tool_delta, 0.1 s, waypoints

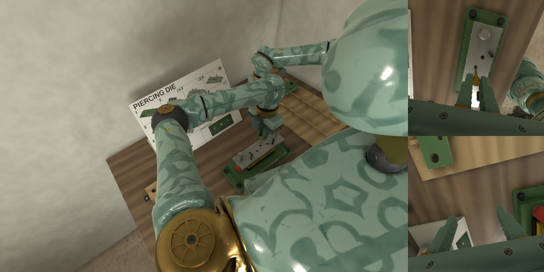R 159 664 669, 0 100 0, 57 0 -82, 68. L 134 619 462, 0 100 0, 57 0 -82, 12. Base. Camera 779, -9 79 61, 99 12 0

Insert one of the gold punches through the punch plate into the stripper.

R499501500500499499501 L500500520496500500488 B500500500
